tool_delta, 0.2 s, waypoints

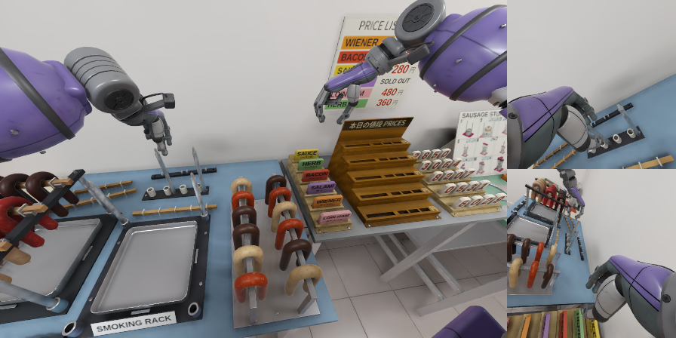R 217 196 452, 0 100 0, -92 0 40, 30, tips 15 24 124, 24 70 125, 7 69 125, -10 40 66. L -246 254 399, -2 100 6, 28 6 -96, 28, tips 15 -26 125, 23 -68 125, 6 -68 125, -10 -40 66. Base. Camera 1311, 0 64 76, 100 0 0

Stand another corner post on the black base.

R500500500500500500501t500501500i500500500m500500500r500500500 L472460503500502510501t500500500m500500500r500500500 B500500500
